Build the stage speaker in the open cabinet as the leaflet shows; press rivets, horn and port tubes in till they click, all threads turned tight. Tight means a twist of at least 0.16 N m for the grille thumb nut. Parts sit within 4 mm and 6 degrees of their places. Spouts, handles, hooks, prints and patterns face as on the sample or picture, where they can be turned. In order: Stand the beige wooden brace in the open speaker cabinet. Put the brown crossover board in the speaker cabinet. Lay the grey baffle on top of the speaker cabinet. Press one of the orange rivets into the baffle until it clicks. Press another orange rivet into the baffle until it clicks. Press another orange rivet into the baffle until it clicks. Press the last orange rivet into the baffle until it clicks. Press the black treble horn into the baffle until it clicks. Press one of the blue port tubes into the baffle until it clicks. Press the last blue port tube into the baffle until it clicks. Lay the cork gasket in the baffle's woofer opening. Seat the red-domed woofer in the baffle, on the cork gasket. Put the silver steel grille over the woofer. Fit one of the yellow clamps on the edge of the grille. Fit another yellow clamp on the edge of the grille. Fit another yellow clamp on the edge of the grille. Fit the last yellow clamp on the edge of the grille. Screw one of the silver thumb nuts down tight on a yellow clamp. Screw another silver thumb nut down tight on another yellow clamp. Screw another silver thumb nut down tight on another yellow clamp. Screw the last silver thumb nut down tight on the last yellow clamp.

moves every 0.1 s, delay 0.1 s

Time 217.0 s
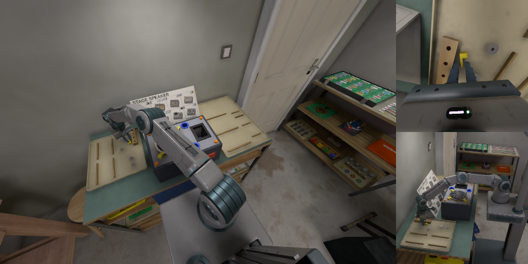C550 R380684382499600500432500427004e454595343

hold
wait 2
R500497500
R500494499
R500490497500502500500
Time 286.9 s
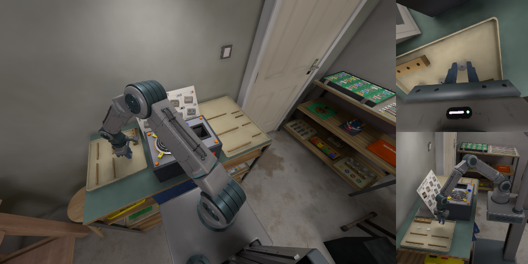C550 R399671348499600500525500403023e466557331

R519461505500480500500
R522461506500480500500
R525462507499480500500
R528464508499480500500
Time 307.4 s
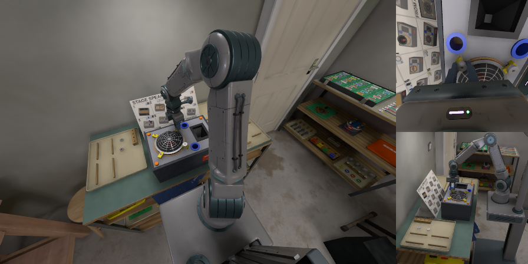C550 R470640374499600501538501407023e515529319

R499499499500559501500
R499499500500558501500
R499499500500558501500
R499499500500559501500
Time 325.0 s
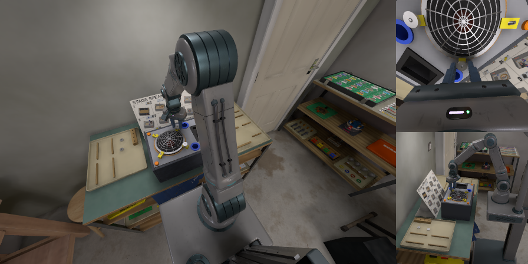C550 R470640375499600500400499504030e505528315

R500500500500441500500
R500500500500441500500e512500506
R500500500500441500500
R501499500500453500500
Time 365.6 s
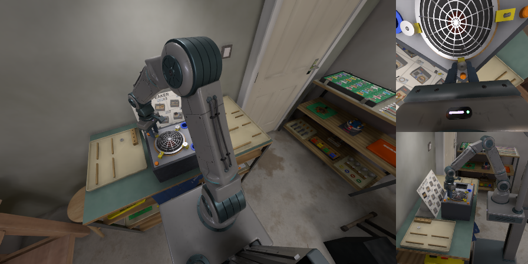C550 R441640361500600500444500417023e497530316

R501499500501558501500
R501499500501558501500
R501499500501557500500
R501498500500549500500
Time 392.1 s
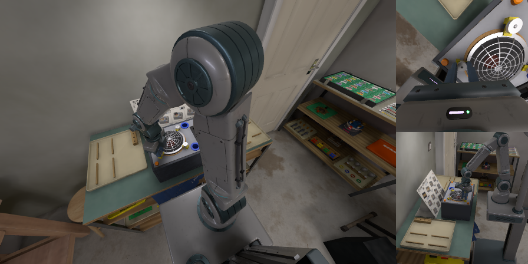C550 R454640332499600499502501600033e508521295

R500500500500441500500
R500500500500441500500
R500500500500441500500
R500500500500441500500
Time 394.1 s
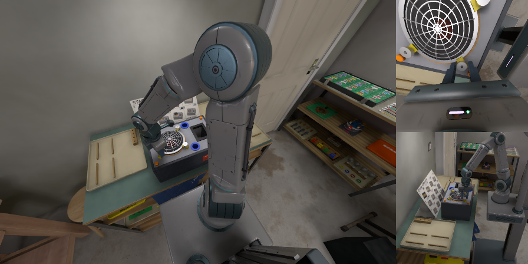C550 R454640332500600500584500445030e516524307

R500500500500442500500
R500500499500441500500
R500500500500441501500
R500500500499441501500
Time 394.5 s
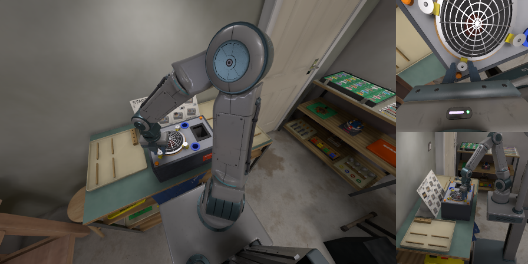C550 R454640332499600500597501524030e522526315

R500500500500442500500
R500500500500442500500
R500501500500445500500
R500501500500464500500
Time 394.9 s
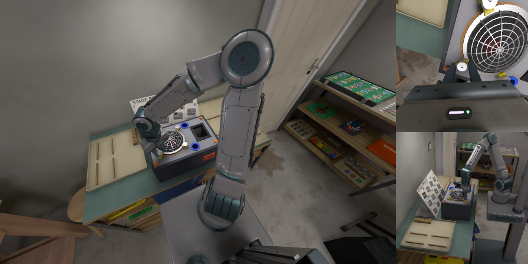C550 R454640332499600499548501588030e529534329

R500500500
R499500499500498500500
hold
R501500501500504500494
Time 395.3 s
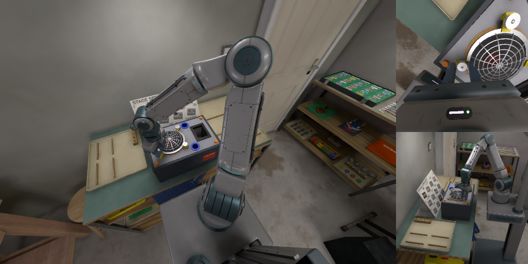C550 R454640332499600499528501596030e530536332

R501500500500523500500
R500500499500544500494
R500499500500557500500
R500499500500559500500
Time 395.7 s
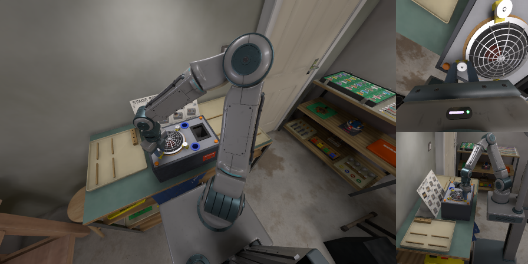C550 R454640332499600500563501577023e526530323

R500499500500559500500
R500499500500559500494
R500499500500559499500
R500499500500558500500
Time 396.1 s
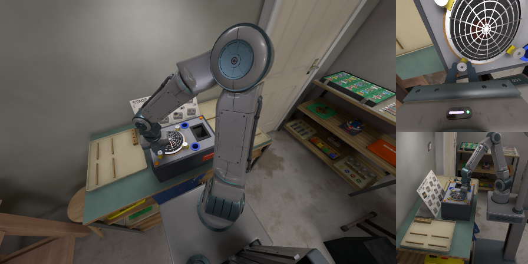C550 R454640332499600500600501505022e519525310

R500499500500558500500
R500499500500559499500
R500499500500559499500
R499499500500558500500
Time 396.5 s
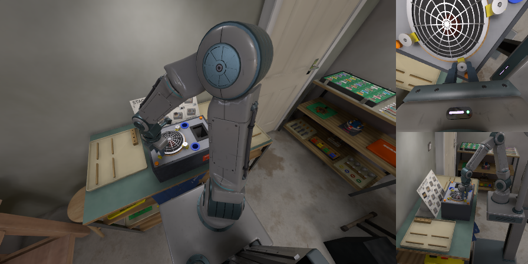C550 R454640332499600501571501430022e514523303

R499499500499558500500
R499499500499559500500
R499499500499559500500
R499499500499559500500
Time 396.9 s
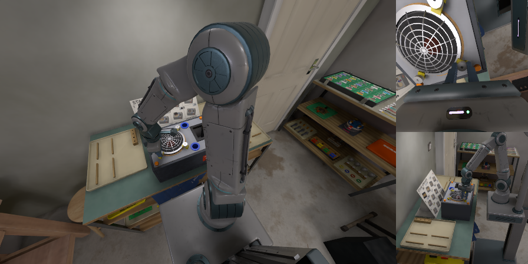C550 R454640332500600501496500400022e511522300

R499499500499558500500
R499499500499558500500
R499498501499559500500
R500498501499559500500
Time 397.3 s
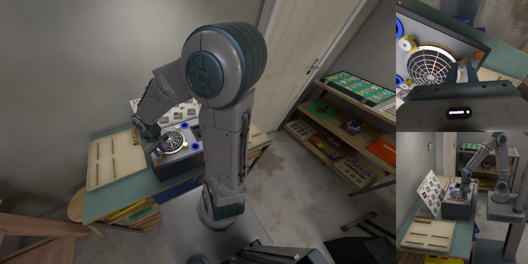C550 R454640332500600500424500435022e509522298

R500498501500559500500
R500498501500559500500
R500498501500559500500
R500498501500558500500
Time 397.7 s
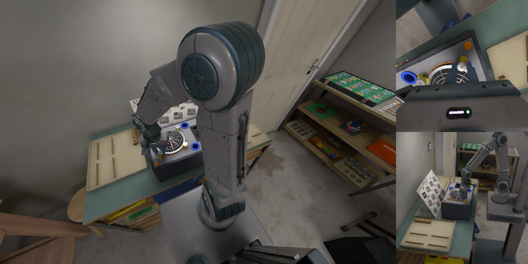C550 R454640332500600499401500512022e508522297

R500498501500558500500
R500498501500559500500
R500498501500559500500
R500498500500559500500
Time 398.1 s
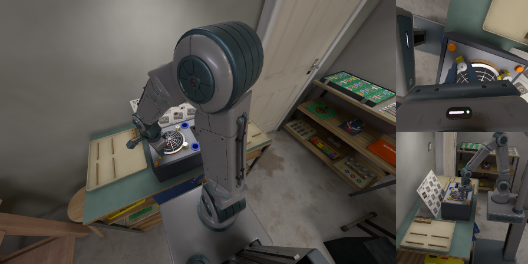C550 R454640332499600499442501581022e507522296

R500498500500559500500
R500498500500555500500
R500498500500535500500
R500498500500514500500
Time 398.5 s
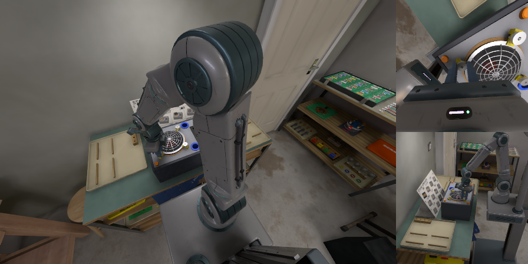C550 R454640332499600499516501599022e507522295

hold
hold
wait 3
R500497500
hold
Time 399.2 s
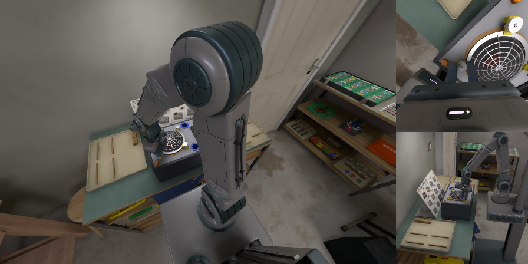C550 R454640332499600499521501598022e507522294

hold
R500497500500477500510
R500497500500454500507e504500503
R501498500500442500500
R501500500500442500500
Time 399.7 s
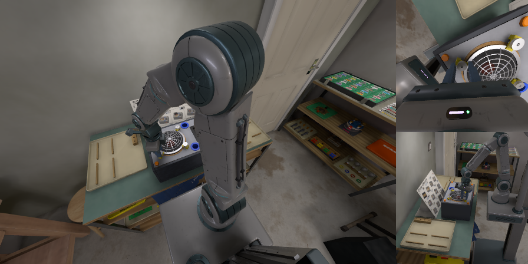C550 R454639332499600499471500596029e508521295

R501500499500441500500
R500500499500441500500
R501500500500441500500
R500501500500441500500
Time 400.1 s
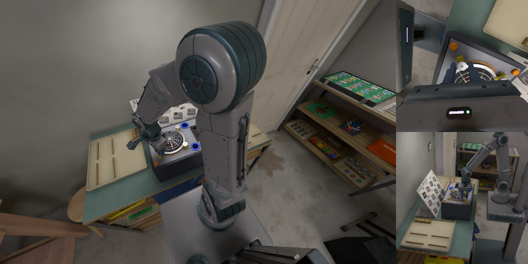C550 R454639332499600499410500543029e509522296

R500500500500441500500
R500500500500442500500
R501500501500442500500
R500500500500441500500e504501507
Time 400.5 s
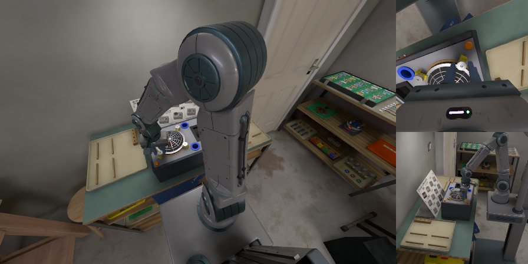C550 R454640332500600499407499463029e509522297

R500500500500441500500
R500500500500441500500
R500500500500441500500
R500500500500441500500
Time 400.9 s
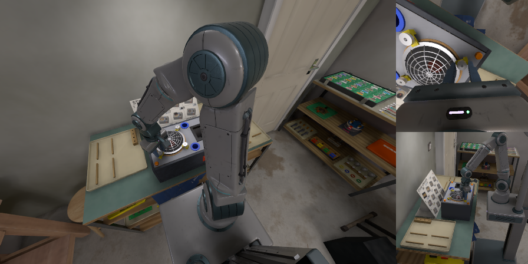C550 R454640332500600500465500406029e511522300

R500500500500441500500
R500500500500441500500
R500500500500441500500
R500500500500442500500e508502509
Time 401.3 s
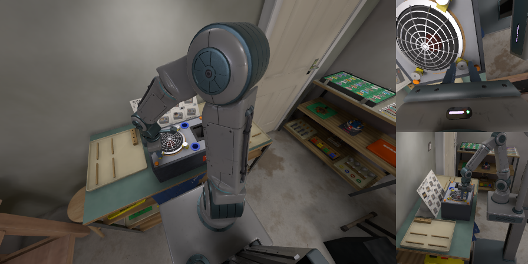C550 R454640332500600500545500411029e512522302

R500500500500442500500
R500500500500441500500
R500500500500441501500
R500500500500441501500
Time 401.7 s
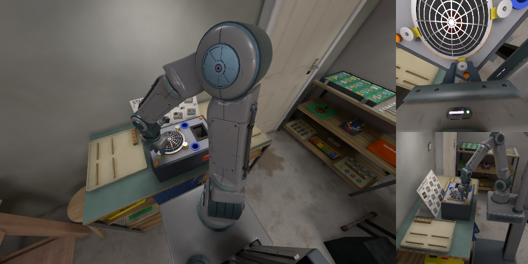C550 R454639332499600500596501473029e516523306

R501500500500441500500e515507522
R500500500500441500500
R499500500500442500500
R500500500500442500500
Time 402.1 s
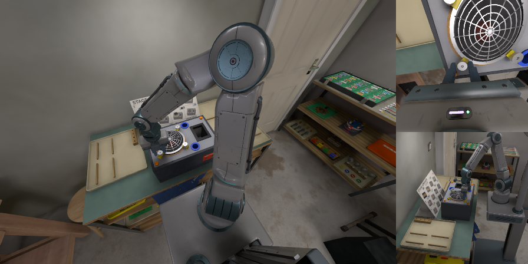C550 R454640332499600500585501553029e522527316

R500500500500442500500
R500500500500445500500
R500500500500464500500
hold
